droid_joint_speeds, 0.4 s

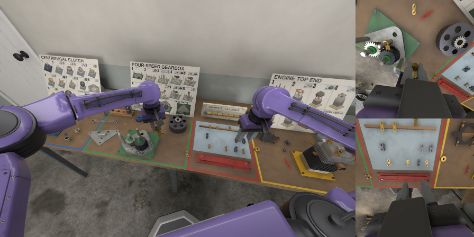R joints 78 97 109 132 -46 -115 86, 352 -368 162, 0 0 -100, -21 -98 0, 34. L joints 110 9 66 79 -41 -88 90, 520 -13 132, 0 0 -100, 2 -100 0, 16. Torso joints 719. Base. Camera 126 -20 633, 64 -16 -75, -24 -97 0

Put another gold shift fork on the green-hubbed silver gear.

[0.00, 0.00, 0.00, 0.00, 0.00, 0.01, -0.01, 0.64, -0.04, 0.17, 0.17, 0.04, -0.04, -0.22, -0.68, 1.00, 0.001, 0.000, 0.000, 0.000]
